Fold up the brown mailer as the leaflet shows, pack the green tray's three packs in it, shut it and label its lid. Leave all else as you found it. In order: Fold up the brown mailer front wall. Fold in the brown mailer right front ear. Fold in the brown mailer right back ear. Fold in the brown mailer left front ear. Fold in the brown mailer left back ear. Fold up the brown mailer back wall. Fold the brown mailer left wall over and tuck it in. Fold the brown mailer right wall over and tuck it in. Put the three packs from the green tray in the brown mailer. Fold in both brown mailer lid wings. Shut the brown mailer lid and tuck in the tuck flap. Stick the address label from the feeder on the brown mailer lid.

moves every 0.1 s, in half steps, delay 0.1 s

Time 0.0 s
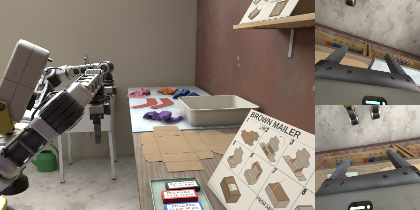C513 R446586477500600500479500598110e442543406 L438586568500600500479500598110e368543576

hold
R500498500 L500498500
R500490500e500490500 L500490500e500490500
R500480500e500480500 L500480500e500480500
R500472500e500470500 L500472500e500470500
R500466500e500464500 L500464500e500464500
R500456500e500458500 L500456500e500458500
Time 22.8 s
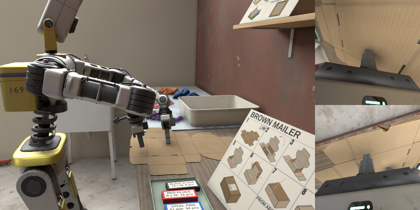C513 R483614522517597520488482598000e487544443 L513621545508584447507552585000e447547601

R421512522480502483500
R427512520483502484500
R454506514488500489500
R485502505
hold
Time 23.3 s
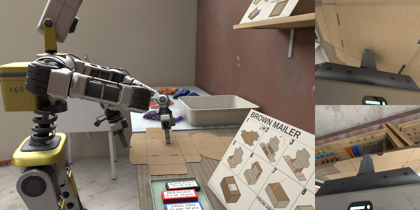C513 R464616528531595504488500599000e484548465 L513621545508584447508553585000e447547601

hold
hold
hold
R501524504500504500500 L490518495
R502548508500506500500e490522509 L490520495
R505558509501506502500e487526512
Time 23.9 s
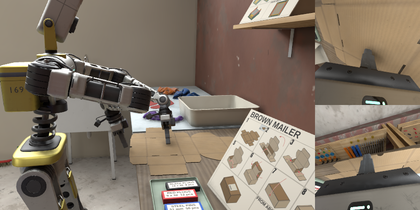C513 R464618528531595503489500599000e483549466 L513621545508584447507552585000e447547601

R507554508501506502500e488524510
R514536506
R522512504
R519482501501500496500
R513460500500500494500
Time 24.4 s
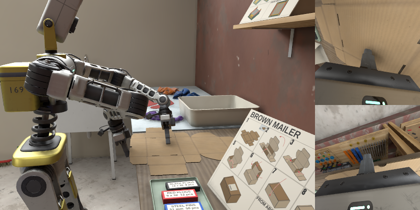C513 R467629530531595502493500600000e481554467 L513621545509584447507553585000e447547601

R515448502502500491500
R526446503501500489500
R541444504504500486500
R554448505508500485500e515458487
R564458506510502484500e515466479
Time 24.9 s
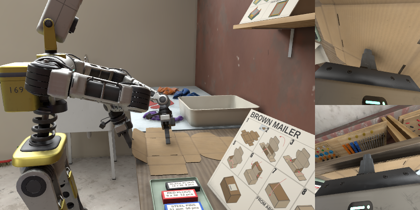C513 R472616530538592504492499600000e484547466 L513621545509584447508553585000e447547601

R568472505512502486500e512478471
R566488503514500492500e511488466
R566498503514500498500e509494462
R568504503510502499500e506498471
R568508503e504500478
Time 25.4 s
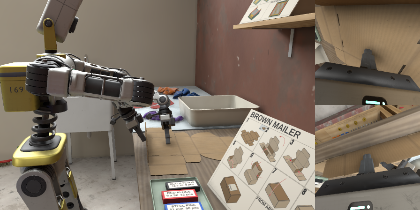C513 R485610531546588513492490599000e487542459 L513621545509584447508553585000e447547601

R559522503e500508492
R549534504e498512499
R536534502
R532536501
R529536500500500500500
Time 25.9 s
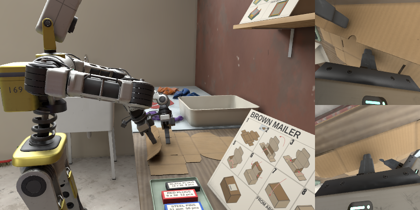C513 R497614532546588516493486599000e487543457 L513620545509584447508552585000e447547600

hold
R515512500
R499490498
R472480498
R444478496e500490508 L491520497
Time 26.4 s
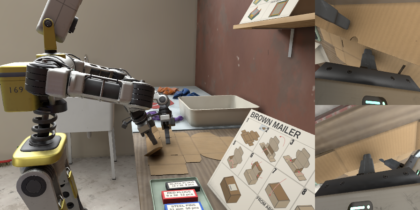C513 R498614532546588515493486599000e487543456 L513621545509584447507553585000e447547601

R416494492491498505500e496494528 L491520497501502504500
R409508481482498510500
R429512450489498518500
R457512421502498527500
R482518405509498529500
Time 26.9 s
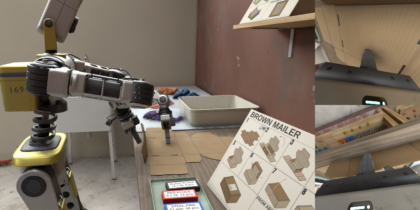C513 R479612527540591509492493599000e487543458 L513621545508584447507553585000e447547601

R496526403507498525500e498500375
R507534404504498522500e489494380
R511536411502498520500e482494397
R507524446500498513500
R502510480
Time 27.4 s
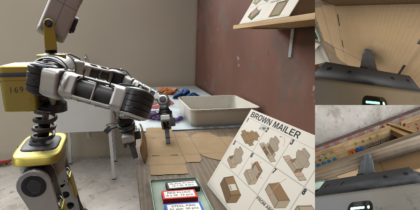C513 R477619501518597515493486599000e485543427 L513621545508584447507553585000e447547601

hold
hold
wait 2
R502500501
R502502501
R502502501
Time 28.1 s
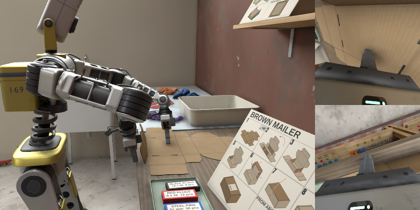C513 R478620499517597515493486599000e485543424 L513621545508584447508553585000e447547601

hold
hold
R542494494502500501500
R581490490507500502500
R589486498513500500500
R575484515517500501500
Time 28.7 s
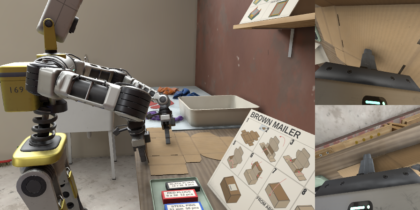C513 R488619498516597518493483598000e484541421 L513621545508584447508553585000e447547601

R563484535518500503500e503490503
R551484552517498507500
R535488561518496511500
R517494564517496514500
R500500563511496516500
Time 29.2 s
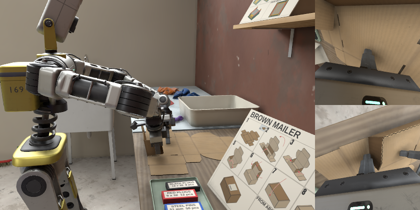C513 R501615509509594534493467594000e485540423 L513621545508584447508553585000e447547601

R486504558507496515500
R475508547503496510500
R467510537500496508500
R470510526e504506526
R476508518e503500516
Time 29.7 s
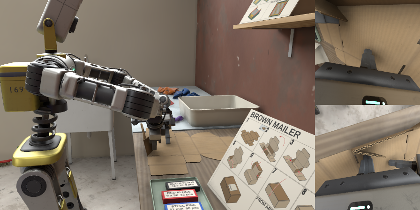C513 R496617522497593537493463592000e486544433 L513621545508584447508553585000e447547601

R484506509
R494504502
R516498489
R537492476
R543488462500502494500
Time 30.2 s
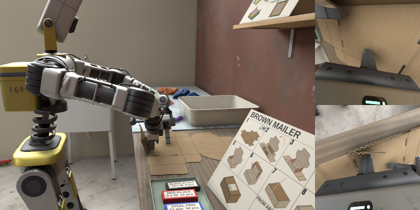C513 R495617522498593537493462592000e487544434 L513621545508584447508553585000e447547601

R537492449500506487500
R522496441495506485500
R510500436487506483500e494476460
R510500430480506483500e495472470 Le507502494
R524498426476504484500
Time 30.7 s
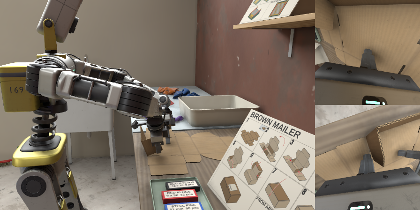C513 R502615509509594534493467594000e485540424 L513621545508584447508553585000e447548601

R555498440475502487500
R586500460474502491500
R601504474477502494500
R604508479482500495500e513494542
R605510481484500494500
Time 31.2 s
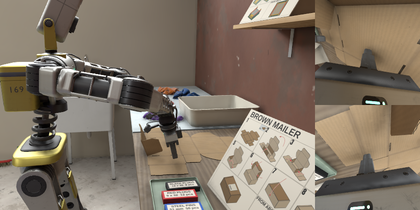C513 R521615495521597511493490599000e486536425 L513621545508584447507553585000e448546600

R597508483484500494500
R559506489489500497500
hold
R502502499499500498500
hold
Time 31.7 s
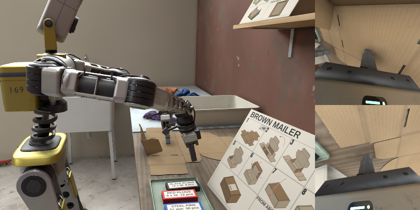C513 R537616492524597502492500600000e488537434 L513621545508584447507553585000e448547601

hold
R501518504
R502532508
R500530513
R500516515
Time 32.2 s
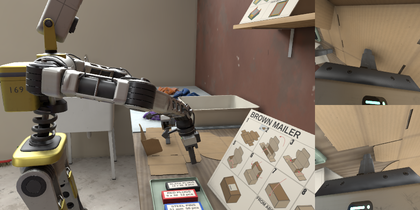C513 R537621493524597502493500600000e488539436 L513621545508584447507553585000e448547601

R499508517
R499504519
hold
R499502511
R500496506
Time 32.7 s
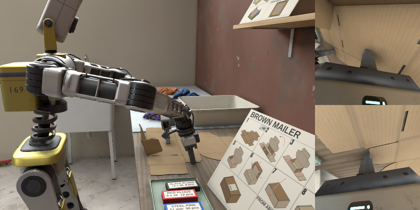C513 R537621496524597501493501600000e488540439 L513621545508584447508552585000e448547600

R500490506
R498480509
R500472513e501478498
R498466515
R498464520
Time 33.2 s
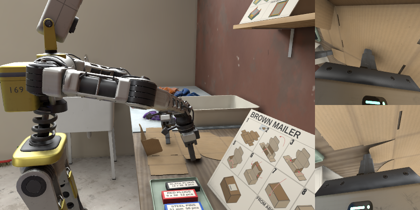C513 R537617496524597501493501600000e488538439 L513621545508584447507552585000e448547601

R498470520
R499476517
R500480500
R502486485
R503512476
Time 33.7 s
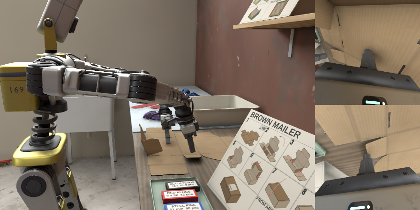C513 R536610498524597501492501600000e489534439 L513621545508584447508553585000e448547601

R504540478501500502500
R502556480
R502552485501500502500
R502534491
hold
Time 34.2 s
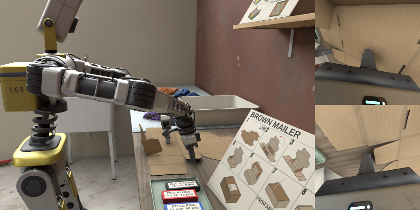C513 R537620493523597502492500600000e488539436 L513621545508584447507553585000e448547601

R500502500
Re503492503
hold
hold
R500504515505500503500
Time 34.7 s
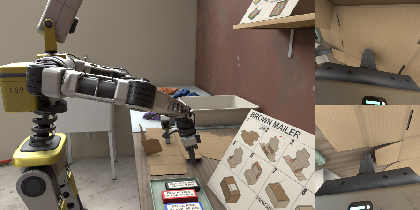C513 R537621493523597502492500600000e488539436 L513621545508584447507553585000e448547601

R501504525511500503500
R501498523511500501500
R500488513508500500500
R499474517518500499500
R499466525531500499500
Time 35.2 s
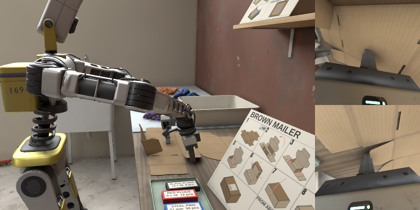C513 R537620496522597508493493599000e488540436 L513621545508584447507553585000e448547601

R497466532532500501500
R497472539525500501500
R495476552517500501500
R496482562511500501500
R496488564511500501500e507498536
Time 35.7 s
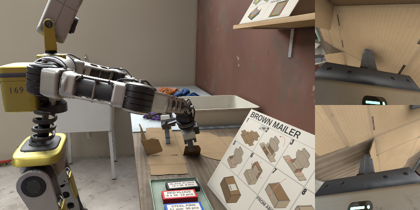C513 R536611506522593531493470595000e487539430 L513621545508584447508553585000e448547601

R498496561511500501500
R497506559509500502500
R498518557506500500500
R498532549
R497540539502500499500
